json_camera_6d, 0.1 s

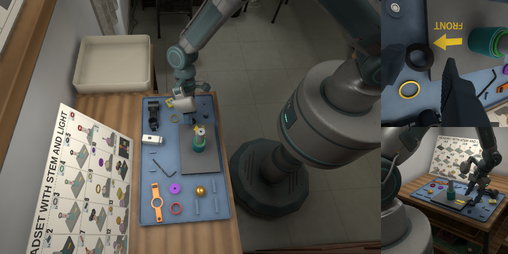R -7 -24 856, 7 81 59, -20 59 -78, 54. Camera 801, 3 -48 -88
{"arm": {"position": [-0.007, -0.024, 0.856], "rotation": [0.977, 0.066, -0.205, -0.204, 0.589, -0.782], "gripper": 0.054}}

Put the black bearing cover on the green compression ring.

{"arm": {"position": [-0.012, -0.026, 0.855], "rotation": [0.882, 0.156, -0.445, -0.452, 0.547, -0.705], "gripper": 0.054}}
